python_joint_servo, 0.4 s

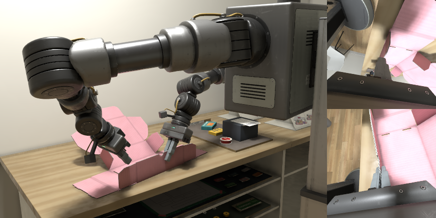R joints 70 8 -99 98 -46 -17 -102, 420 107 51, 1 55 -84, 100 0 1, 3. L joints 81 69 -109 115 -38 13 -137, 410 294 101, 4 -63 -78, 100 1 5, 0. Torso joints 796. Base. Camera -383 914 492, 69 -69 -23, -71 -70 -3
right.servo_j([1.223, 0.138, -1.724, 1.704, -0.803, -0.305, -1.786])
right.gripper.move(0.003)
left.servo_j([1.413, 1.205, -1.894, 2.011, -0.668, 0.224, -2.391])
left.gripper.move(0.000)
torso.move(0.796)
base.move(0.000, 0.000, 0.000)

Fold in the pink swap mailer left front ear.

right.servo_j([1.218, 0.133, -1.729, 1.689, -0.800, -0.295, -1.802])
right.gripper.move(0.000)
left.servo_j([1.240, 1.145, -1.954, 1.813, -0.481, 0.372, -2.514])
torso.move(0.797)
